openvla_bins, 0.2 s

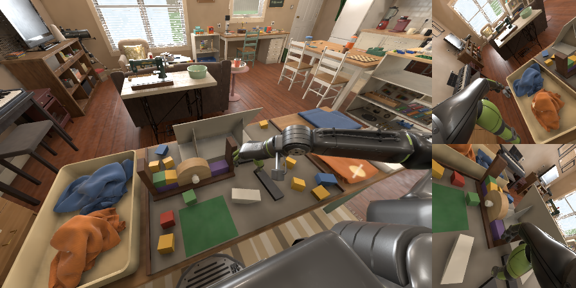R 119 85 551, 6 60 80, -90 -31 31, 63, tips 16 8 125, 24 85 126, 7 85 125, -10 40 66, -22 39 60. L -483 108 159, 0 71 71, 34 66 -67, 96, tips 15 12 123, 23 -106 124, 6 -106 125, -10 -40 66, -21 -39 60. Base. Head -20 45. Camera 1384, 0 -71 -71

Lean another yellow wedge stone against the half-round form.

169 133 137 130 121 120 168 128 128 128 128 128 128 128 128 128 128 128 128 128 128 128 128 128 128 128 128 128 255 128 128 128 128 128 128 128 128 128 128 128 128 128 128 128 128 128 128 128 128
